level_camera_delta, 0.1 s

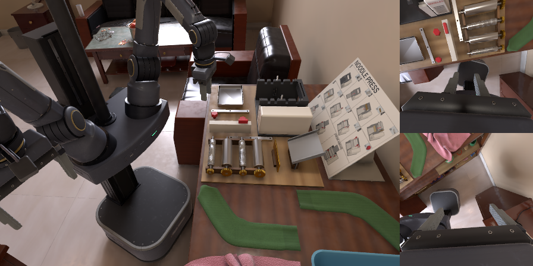R -316 392 255, 0 100 0, -52 0 -86, 110. L -9 533 760, 0 100 0, -36 0 -93, 36. Base. Camera 786, -4 69 72, 100 6 0

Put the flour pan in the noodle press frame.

R500500500500500500500 L524533547500492500500 B500500500
